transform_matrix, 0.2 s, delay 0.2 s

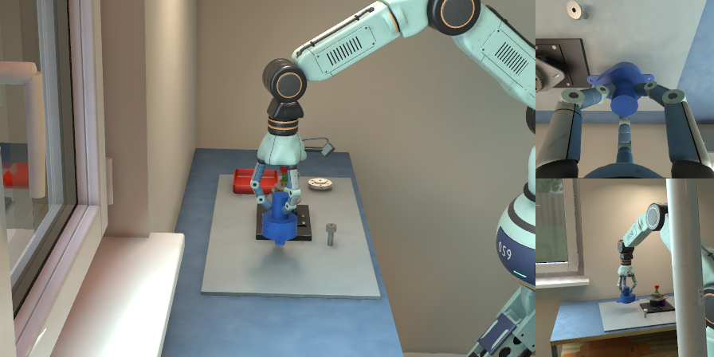R 572 -64 132, -1 -1 -100, 77 64 -1, 30, tips 0 -23 146, 20 11 146, -20 11 146. Base. Camera 1174 1484 781, -33 -88 -34, -94 34 3
matrix: -0.641 0.767 -0.006 0.572 0.767 0.641 -0.007 -0.064 -0.001 -0.009 -1.000 0.132; gripper: 0.030; thumb: 0.000 -0.023 0.146; index: 0.020 0.011 0.146; middle: -0.020 0.011 0.146
base: 0.000 0.000 0.000

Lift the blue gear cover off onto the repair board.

matrix: -0.642 0.767 -0.002 0.572 0.767 0.642 -0.004 -0.063 -0.002 -0.004 -1.000 0.077; gripper: 0.015; thumb: 0.000 -0.013 0.141; index: 0.004 0.003 0.139; middle: -0.005 0.003 0.139
